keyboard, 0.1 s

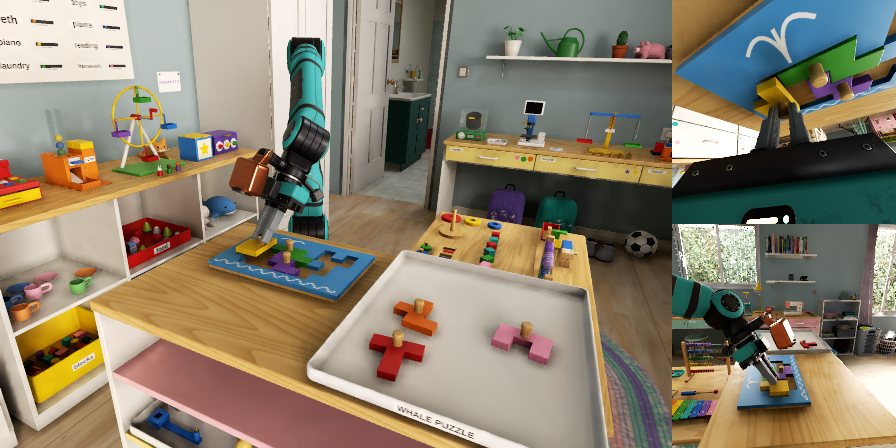R -145 350 815, -38 82 -43, 75 0 -66, 14. Base. Camera 400, 1 37 93, 100 -2 0

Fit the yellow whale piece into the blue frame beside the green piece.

> f3 x14
